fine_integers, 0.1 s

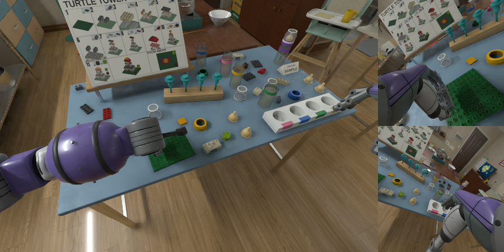R 387 -370 1022, 0 0 -100, 100 8 0, 96, tips 15 -12 123, 21 106 124, 4 106 125, -13 107 122. L 460 117 828, 1 -2 -100, -90 -44 0, 58, tips 15 -10 124, 23 -83 125, 6 -84 125, -10 -42 56. Base. Head 0 52. Camera 159 0 1313, 61 0 -79, 0 -100 0
38739,-36992,102177,21250,23131,-10,9600,1508,-1211,12305,2107,10571,12422,398,10638,12530,-1252,10679,12159,45977,11698,82836,26477,-16584,290,5833,1512,-1013,12443,2349,-8326,12525,618,-8365,12502,-1015,-4230,5561,0,0,0,8,9085

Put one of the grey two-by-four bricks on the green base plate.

38747,-36993,102171,21246,23130,-7,9600,1492,-1200,12307,2113,10562,12425,393,10631,12533,-1256,10665,12164,45790,11641,81688,26460,-16527,246,4383,1633,-3036,12226,2270,-7324,12470,606,-7508,12388,-1011,-4194,5633,0,2,0,-14,9058
